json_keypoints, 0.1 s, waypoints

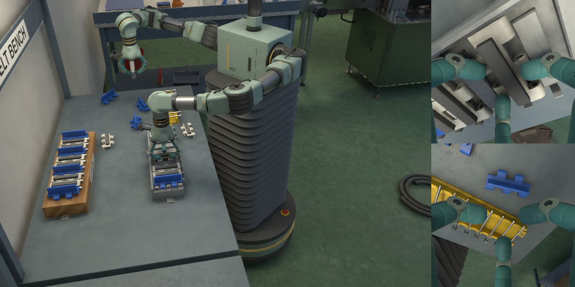R 362 -422 188, 0 0 -100, -59 -81 0, 36, tips 0 -26 133, 22 13 132, -22 13 133. L 562 14 55, 0 0 -100, -59 -81 0, 38, tips 0 27 133, 23 -14 132, -23 -14 132. Base. Camera 1266 962 942, -59 -56 -58, -69 73 -1
{"right": {"points": [361.8, -422.8, 307.7, 378.5, -400.0, 187.8, 346.0, -445.0, 187.6], "thumb": [0.0, -26.2, 132.5], "index": [22.0, 13.0, 132.3], "middle": [-22.0, 13.2, 132.7]}, "left": {"points": [562.3, 14.1, 175.2, 545.2, -9.8, 55.3, 579.1, 37.1, 55.1], "thumb": [0.0, 27.1, 132.5], "index": [23.2, -13.7, 132.4], "middle": [-22.9, -13.9, 132.4]}, "base": [0.0, 0.0, 0.000]}

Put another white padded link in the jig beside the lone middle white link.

{"right": {"points": [361.8, -422.5, 307.4, 378.5, -400.3, 187.4, 346.0, -445.4, 187.4], "thumb": [0.0, -25.9, 132.6], "index": [22.1, 12.9, 132.2], "middle": [-22.3, 12.8, 131.9]}, "left": {"points": [558.6, 11.3, 197.3, 542.4, -11.4, 77.2, 575.6, 34.5, 77.4], "thumb": [0.0, 27.0, 132.5], "index": [23.3, -13.7, 132.3], "middle": [-23.1, -13.9, 132.3]}, "base": [0.1, 0.2, 0.000]}
